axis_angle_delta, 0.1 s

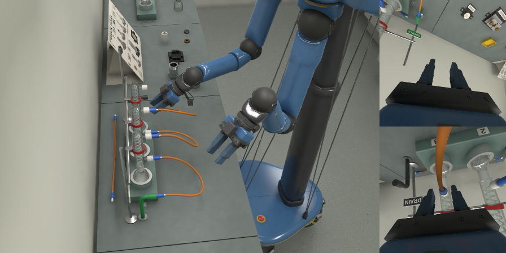R 610 1 992, 75 0 -66, -1 100 0, 41. L 443 515 1234, 65 27 -71, -38 93 0, 38. Base. Camera 643 1377 2213, -10 -71 -70, -99 12 1

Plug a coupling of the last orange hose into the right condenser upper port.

right position: -0.1 0.0 0.0; rotation: -0.22 0.72 -0.66 0.2; gripper: 4.5
left position: 0.0 0.0 0.0
base: 0.0 0.0 0.0
